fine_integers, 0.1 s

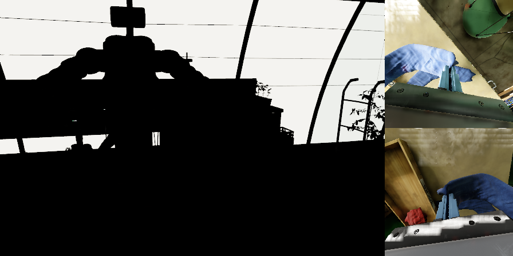R 768 -213 974, 0 0 -100, -100 1 0, 3. L 543 -83 973, 0 0 -100, -56 83 0, 3. Base. Camera 1862 -8 1282, -95 22 -23, 22 98 1
76826,-21301,97371,-22112,22237,-2,300,54303,-8314,97313,9175,-30013,1,298,0,0,0

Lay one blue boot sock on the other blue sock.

76679,-17977,97000,-22121,22230,6,21,54233,-4971,96900,9180,-30008,-11,0,1,12,14
